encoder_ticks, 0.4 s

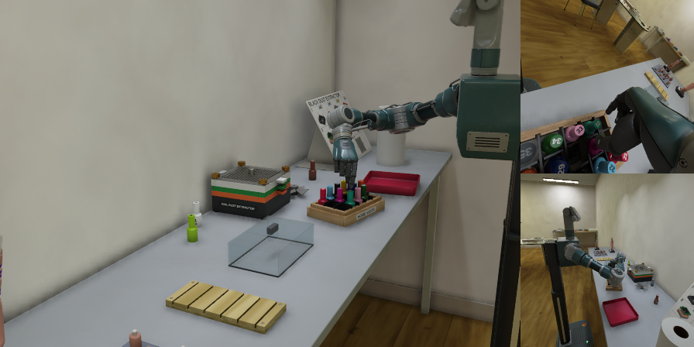R joints 61 40 -67 107 100 -75 -52, 420 -6 1013, -2 2 -100, -37 93 2, 27, tips 15 17 124, 15 75 125, 7 43 70, -10 40 62, -22 40 55. Torso joints 787. Base. Camera 124 1592 1488, 34 -90 -27, -94 -35 -2
2745,2498,1281,3263,3182,1195,1457,27,15,17,124,15,75,125,7,43,70,-10,40,62,-22,40,55,787,0,0,2048

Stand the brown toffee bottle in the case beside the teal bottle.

2770,2586,1325,3233,3234,1177,1452,27,15,18,124,15,76,125,6,43,74,-10,40,65,-21,39,59,786,0,0,2048
